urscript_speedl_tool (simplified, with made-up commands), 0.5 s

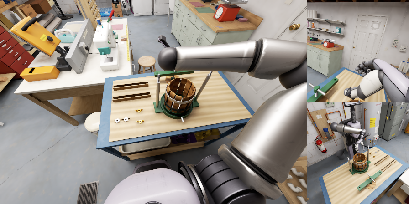R 152 285 438, 9 72 69, 95 -27 16, 52, tips 13 7 105, 18 71 106, 3 73 106, -10 72 102. Base. Head -10 56. Camera 1488, 0 83 56, 100 0 0

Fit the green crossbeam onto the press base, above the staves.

speedl(in_tool([0.048, 0.000, 0.234, -0.02, -0.03, 0.04]), a=5)
rq_move(142)
set_thumb([0.002, 0.027, -0.002])
set_index([0.000, -0.014, -0.002])
set_middle([0.000, -0.009, -0.002])
set_ring([0.000, -0.010, 0.000])
set_base([0.000, 0.000, 0.000])
set_head([0.00, 0.00])
